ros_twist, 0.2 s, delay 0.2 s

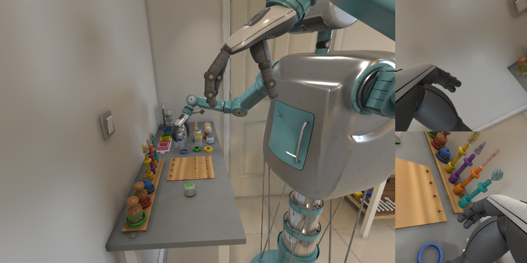R 425 -529 103, 0 1 -100, 88 47 0, 74, tips 15 2 125, 24 92 125, 7 91 126. L 396 231 492, 0 0 -100, -100 0 0, 96, tips 15 12 123, 21 -106 124, 4 -106 125. Base. Camera 550 569 570, -18 -91 -37, -98 22 -5

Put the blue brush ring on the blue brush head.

right_twist: {linear: {x: -0.002, y: 0.001, z: -0.011}, angular: {x: 0.00, y: 0.00, z: 0.00}}
right_gripper: {position: 0.074}
right_thumb: {thumb_x: 0.000, thumb_y: 0.000, thumb_z: 0.000}
right_index: {index_x: 0.000, index_y: 0.000, index_z: 0.000}
right_middle: {middle_x: 0.000, middle_y: 0.000, middle_z: 0.000}
left_twist: {linear: {x: 0.000, y: 0.000, z: 0.000}, angular: {x: 0.00, y: 0.00, z: 0.00}}
left_gripper: {position: 0.096}
left_thumb: {thumb_x: 0.000, thumb_y: 0.000, thumb_z: 0.000}
left_index: {index_x: 0.000, index_y: 0.000, index_z: 0.000}
left_middle: {middle_x: 0.000, middle_y: 0.000, middle_z: 0.000}
cmd_vel: {linear: {x: 0.000, y: 0.000}, angular: {z: 0.00}}
